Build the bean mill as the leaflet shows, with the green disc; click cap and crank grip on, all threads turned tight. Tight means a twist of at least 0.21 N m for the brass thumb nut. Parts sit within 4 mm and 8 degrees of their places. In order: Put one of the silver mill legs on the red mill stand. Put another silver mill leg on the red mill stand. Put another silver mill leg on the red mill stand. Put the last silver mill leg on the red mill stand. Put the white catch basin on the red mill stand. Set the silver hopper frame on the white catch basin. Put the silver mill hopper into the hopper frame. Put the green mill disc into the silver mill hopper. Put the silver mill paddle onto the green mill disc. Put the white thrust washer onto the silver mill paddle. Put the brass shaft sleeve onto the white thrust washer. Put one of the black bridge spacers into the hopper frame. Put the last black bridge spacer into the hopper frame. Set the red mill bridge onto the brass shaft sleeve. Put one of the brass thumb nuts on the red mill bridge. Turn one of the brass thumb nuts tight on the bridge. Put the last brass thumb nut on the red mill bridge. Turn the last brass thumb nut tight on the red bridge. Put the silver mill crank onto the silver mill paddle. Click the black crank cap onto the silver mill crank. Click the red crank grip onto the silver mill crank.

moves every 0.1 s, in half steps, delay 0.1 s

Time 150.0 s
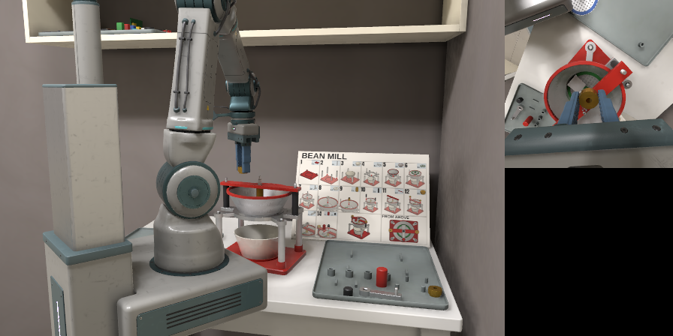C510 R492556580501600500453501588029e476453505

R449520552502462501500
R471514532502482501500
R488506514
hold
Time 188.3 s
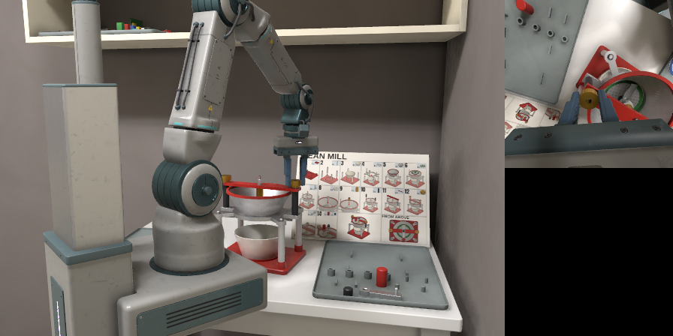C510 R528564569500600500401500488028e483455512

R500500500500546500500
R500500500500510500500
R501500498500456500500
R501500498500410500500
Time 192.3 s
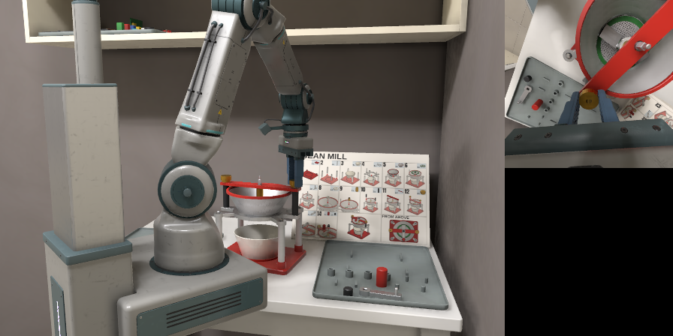C510 R528564569500600500467500594028e494456504

R500500500500618500500
R500500500501620498500
R500500500501620498500
R501500498501622498500
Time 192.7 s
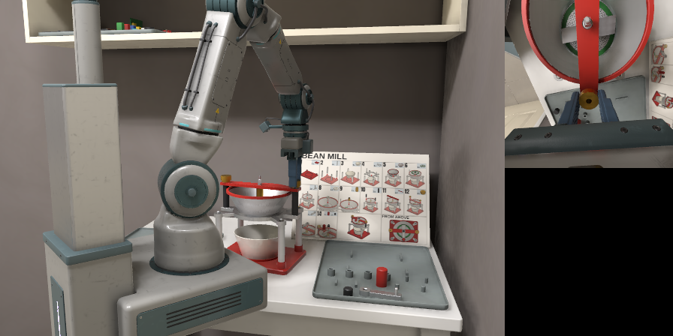C510 R528564569500600500545500589028e491456506

R501500498501622498500
R500500500501622498500
R500500500501620498500
R500500500501620498500
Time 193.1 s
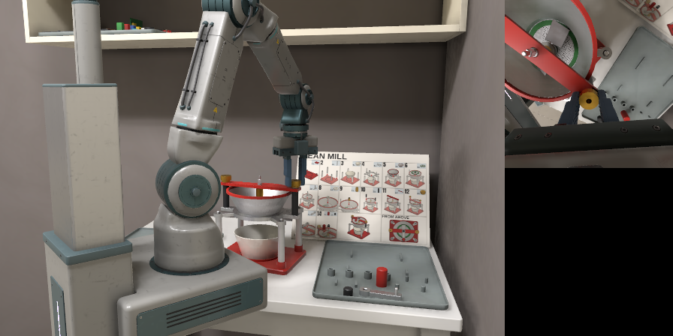C510 R528564569500600500597500526028e489455508

R500500500501620498500
R500500500501622498500
R500500500501622498500
R500500500500622500500
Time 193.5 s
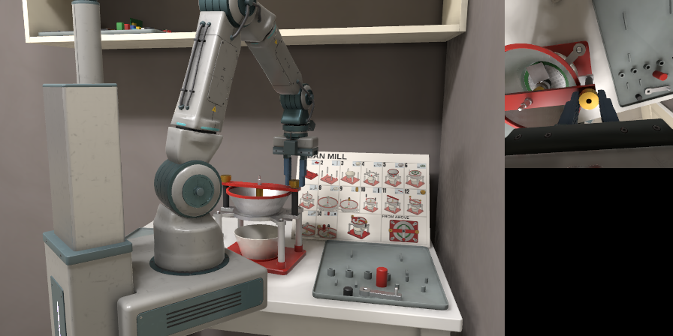C510 R528564569500600500584500446028e487455509

R500500500500620500500
R500500500500620500500
R498500499500620500500
R498500499500622500500
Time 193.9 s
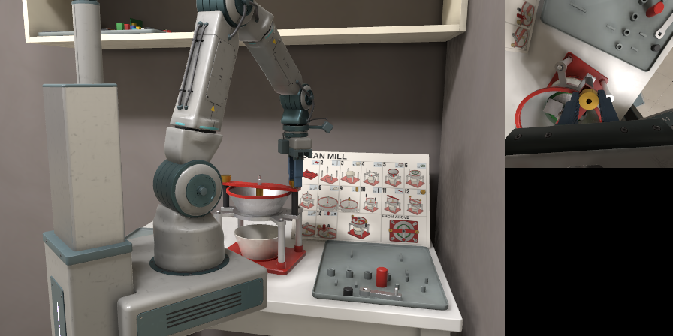C510 R529564569500600500517500401028e486455510

R498500499500622500500
R500500500500622500500
R499500502500622500500
R499500502500620500500
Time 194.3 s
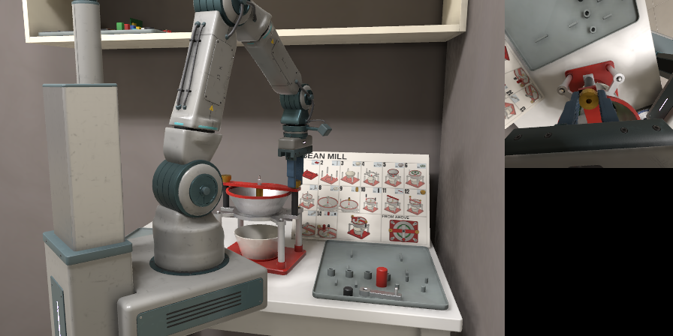C510 R528564569500600500446500416028e484455511

R499500502500620500500
R500500500500620500500
R500500500500620500500
R500500500500594500510
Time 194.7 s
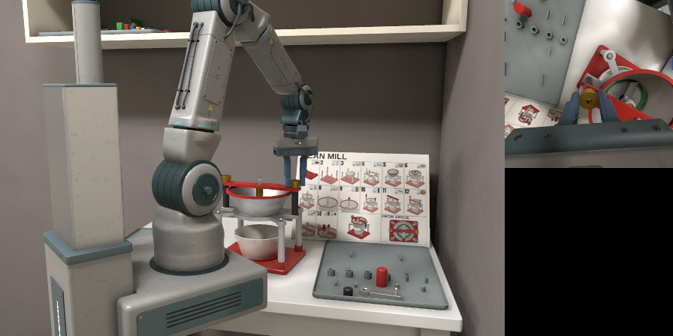C510 R528564569500600500400500493028e483455512

R500500500500550500500
R500498500500516500500
hold
R500500500500474500500
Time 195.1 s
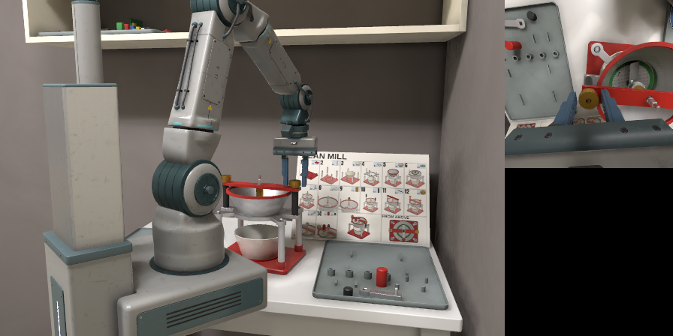C510 R528564569500600500403500526038e482455512

R500500500500430500500
R500500500500394500500
R500500500500382500500
R500500500500380500500
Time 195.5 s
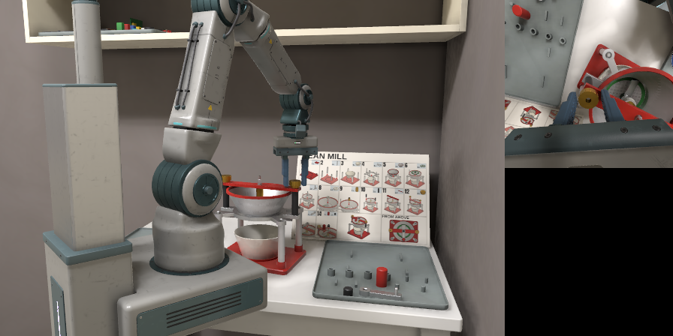C510 R528564569500600500403500476038e483455512

R500500500500380500500
R500500500500378500500e511500492
R500500500500378500500
R501500498498380499500
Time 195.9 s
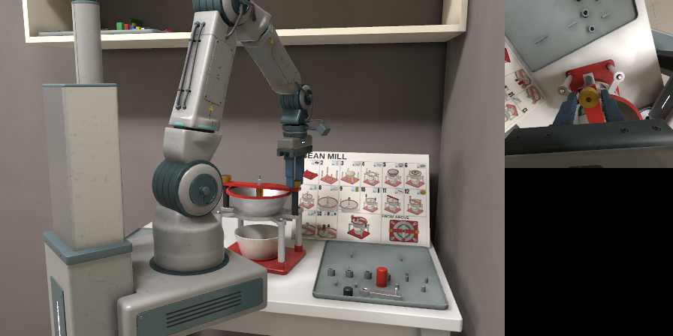C510 R528564569500600500453500412038e484455511

R500500500498380499500
R500500500499380502500
R501500498499378502500
R501500498500378500500
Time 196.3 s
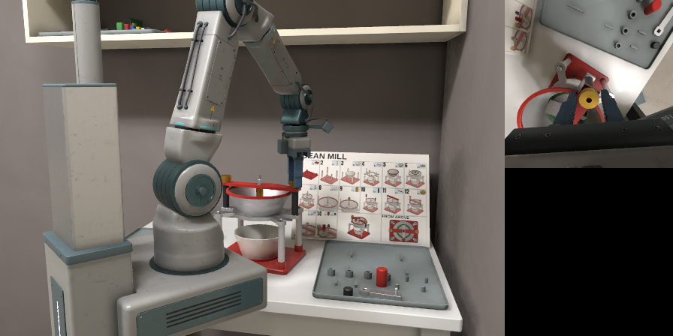C510 R528564569500600500533500406038e486455510

R498500499500380500500
R500500500500380500500
R500500500500380500500
R500500500500380500500
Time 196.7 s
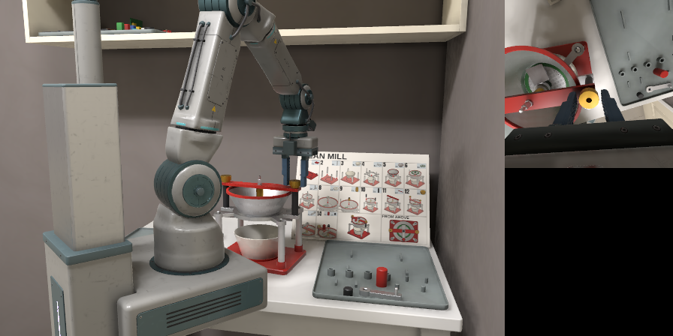C510 R528564569500600500592500461038e487455509

R500500500500380500500
R502500501500378500500e515502490
R500500500500378500500
R501500498500380500500
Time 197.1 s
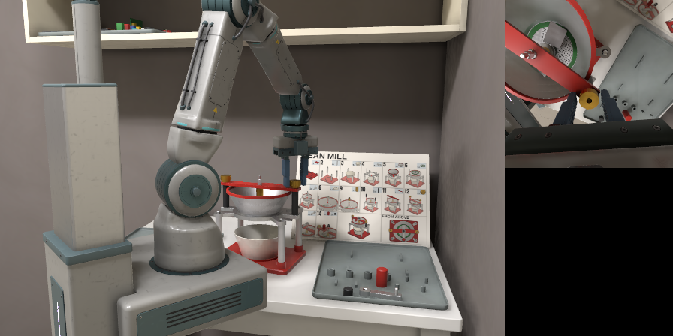C510 R528564569500600500591500542038e489455508

R498500499500380500500
R500500500500380500500
R500500500498378499500
R500500500500380500500
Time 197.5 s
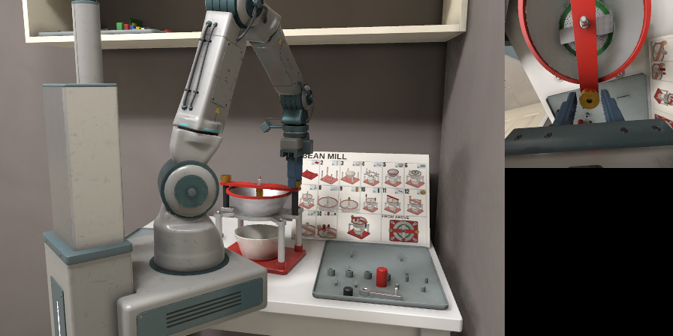C510 R528564569500600500530500595038e491456506

R500500500500380500500
R500500500500404500500
R500500500500448500500
R500500500500484500500
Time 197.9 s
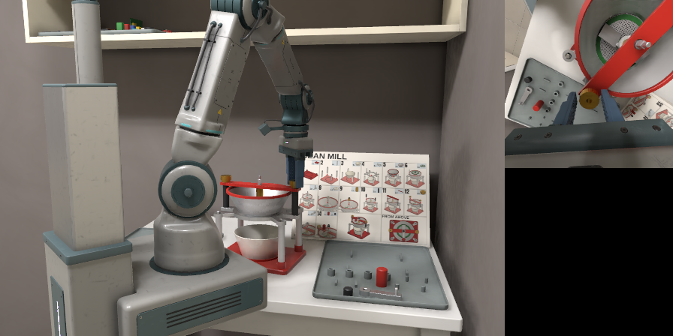C510 R528564569500600500459500591038e493456504

hold
hold
R500500500500502500481
hold
R500500500500500500500
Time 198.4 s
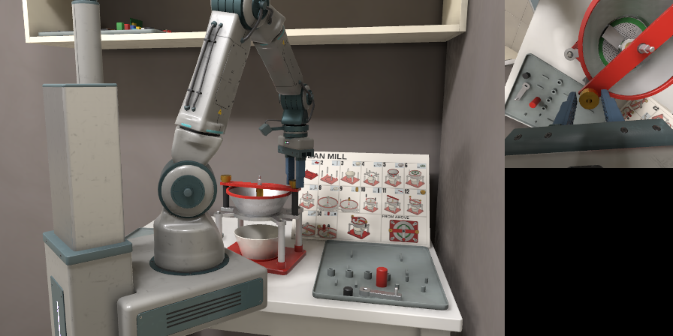C510 R528564569500600500457500590029e494456504

hold
R500500500500508500500
R500500500500546500500
R500500500500588500500
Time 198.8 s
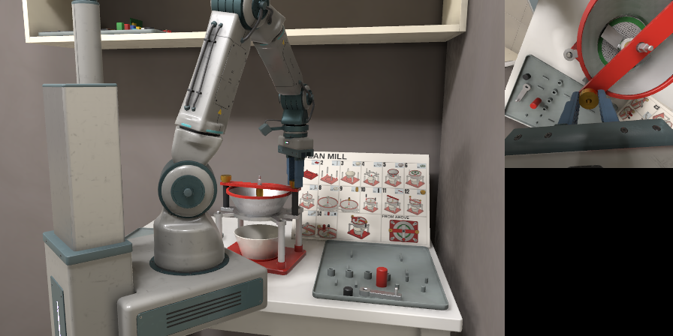C510 R528564569500600500461500592028e494456504

R500500500500614500500
R500500500500620500500
R500500500500622500500
R500500500501622498500
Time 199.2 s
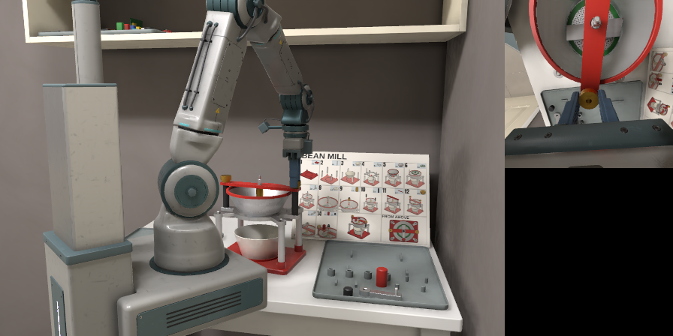C510 R528564569500600500536500593028e491456506

R500500500501622498500
R500500500501620498500
R500500500501620498500
R500500500501620498500
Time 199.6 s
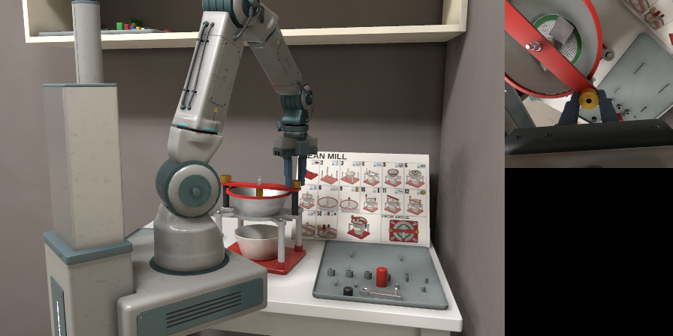C510 R528564569500600499593500536028e489455508

R500500500501622498500
R500500500501622498500
R500500500501622498500
R498500499501620498500
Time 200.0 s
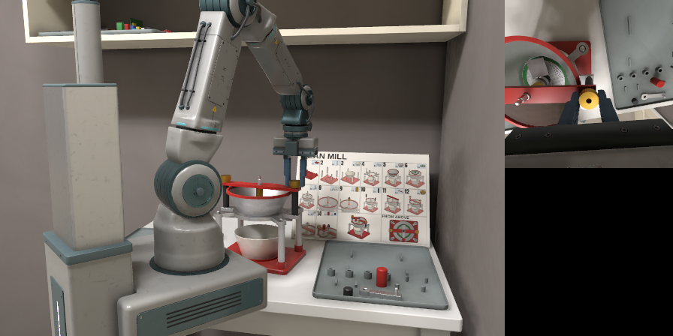C510 R528564569500600500589500455028e487455509

R498500499501620498500
R500500500501622498500
R500500500500622500500
R500500500500620500500
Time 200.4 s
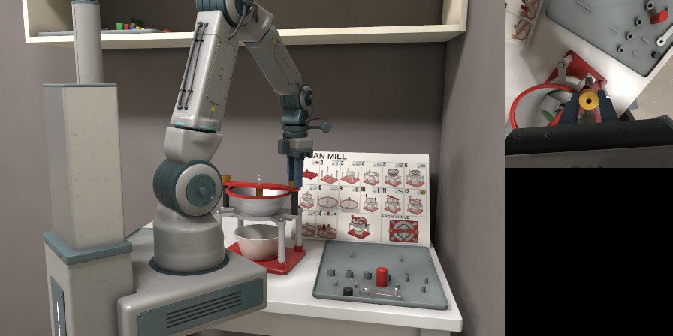C510 R528564569500600500526500404028e486455510

R498500499500620500500
R500500500500622500500
R500500500500622500500
R500500500500622500500
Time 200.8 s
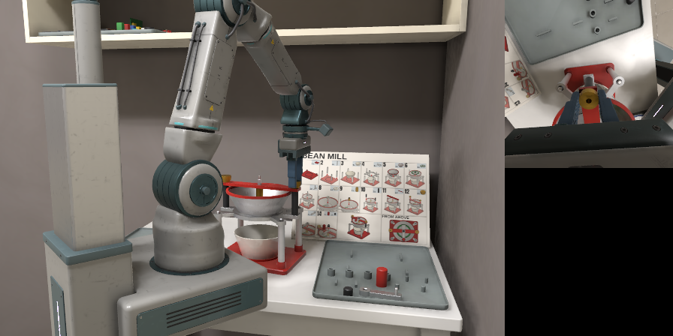C510 R528564569500600500446500416028e484455511

R498500499500620500500
R500500500500620500500
R500500500500620500500
R500500500500612500510
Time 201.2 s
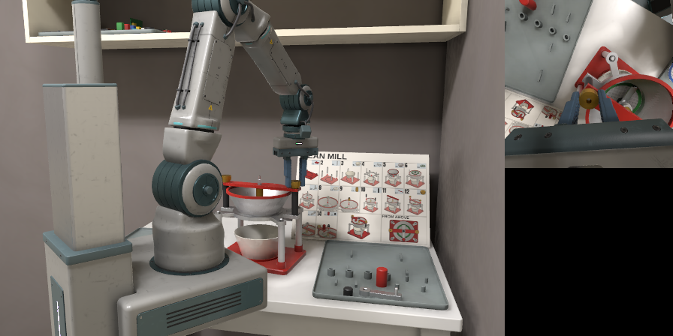C510 R528564569500600500402500483028e483455512

R500500500500574500500
hold
hold
R500498500500492500500
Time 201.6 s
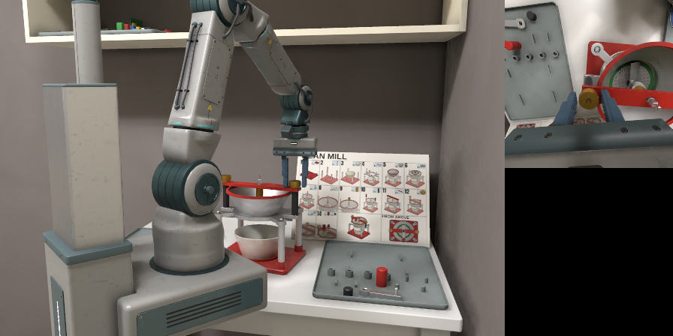C510 R528564569500600500403500525038e482455513

R500498500500456500500
R500500500500414500500
R500500500500388500500
R500500500500382500500e512500490
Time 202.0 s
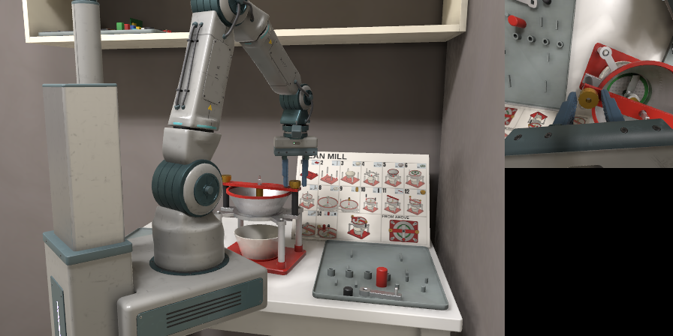C510 R528564569500600500401500487038e483455512

R500500500500382500500
R501500498500382500500
R500500500500382500500
R500500500500382500500
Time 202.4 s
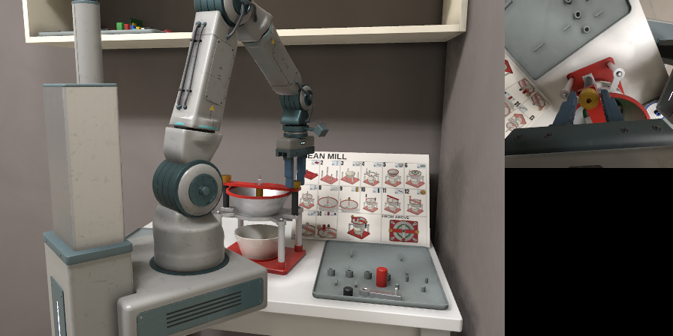C510 R528564569500600500441500419038e485455511

R500500500500382500500
R500500500500382500500
R498500499498382499500
R501500498498382499500
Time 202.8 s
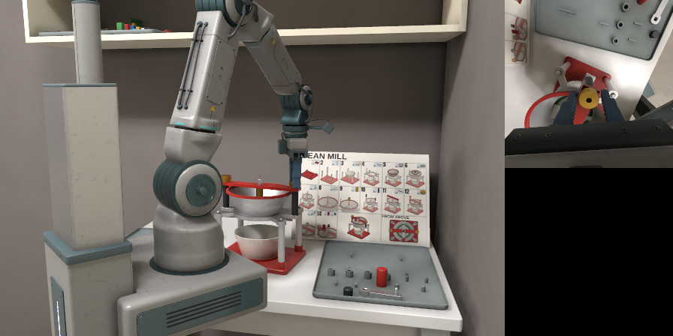C510 R528564569500600500518500402038e485455510

R501500498500382500500
R500500500499382502500
R500500500500382500500
R502500501500382500500
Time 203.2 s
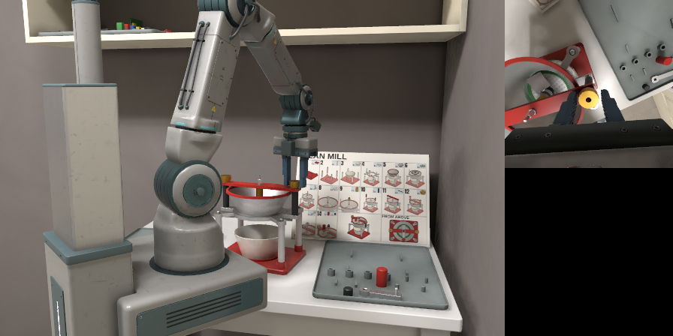C510 R528564569500600500584500446038e487455509

R500500500500382500500
R500500500498382499500
R500500500500382500500
R500500500500384500500
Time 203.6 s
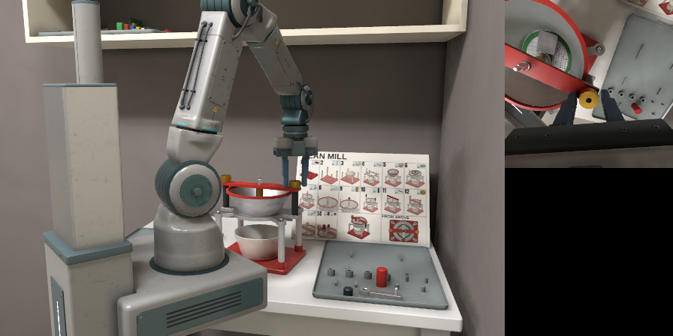C510 R528564569500600500599500514038e488455508

R501500498500384500500e515502490
R500500500500382500500
R500500500500382500500
R500500500500390500500
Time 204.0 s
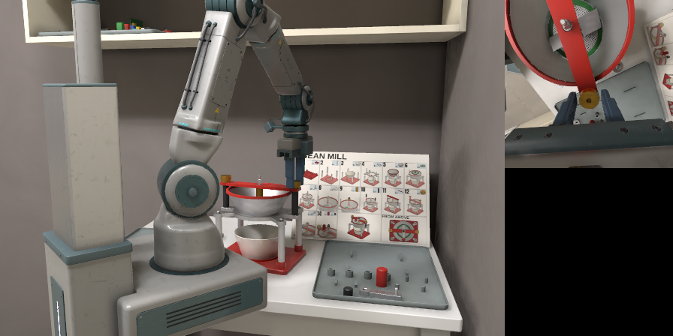C510 R528564569500600500550500587038e491455507

R500500500500428500500
R500500500500468500500
hold
hold
